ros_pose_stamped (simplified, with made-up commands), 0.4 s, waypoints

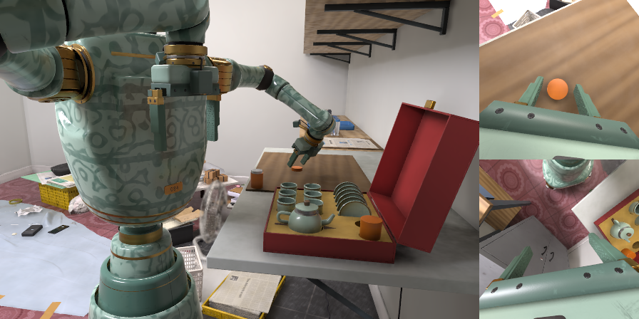R 384 -156 260, 0 0 -100, 0 100 0, 110. L 168 616 39, -55 17 -82, 28 96 0, 60. Base. Camera 823 -562 362, -61 76 -23, 78 63 1
right_pose: {position: {x: 0.3837, y: -0.1558, z: 0.2599}, orientation: {x: 0.000, y: -1.000, z: 0.001, w: 0.000}}
right_gripper: {position: 0.1100}
left_pose: {position: {x: 0.1684, y: 0.6157, z: 0.0393}, orientation: {x: -0.136, y: -0.944, z: -0.045, w: 0.298}}
left_gripper: {position: 0.0604}
base: {forward: 0.0000, left: 0.0000, turn_left: 0.000}

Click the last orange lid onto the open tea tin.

right_pose: {position: {x: 0.3835, y: -0.1559, z: 0.2600}, orientation: {x: 0.000, y: -1.000, z: 0.001, w: 0.000}}
left_pose: {position: {x: 0.1685, y: 0.6160, z: 0.0255}, orientation: {x: -0.136, y: -0.945, z: -0.046, w: 0.293}}
left_gripper: {position: 0.0314}
base: {forward: 0.0000, left: 0.0001, turn_left: 0.000}
